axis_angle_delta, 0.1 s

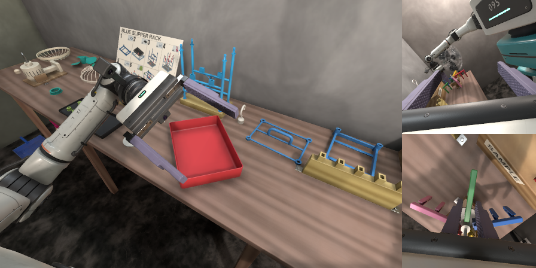R 438 -543 113, 0 0 -100, 38 -92 0, 28. L 351 83 324, -40 -92 -7, -83 39 -40, 128. Base. Head 18 44. Camera 148 26 545, 68 22 -69, 31 -95 0

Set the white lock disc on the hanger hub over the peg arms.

right position: 0.1 -0.1 1.5; rotation: 0.14 -0.87 -0.47 3.7
left position: 0.9 1.5 -1.1; rotation: 0.35 0.39 0.85 3.8; gripper: 8.8
base: 0.0 0.0 0.0
head: -0.1 0.0
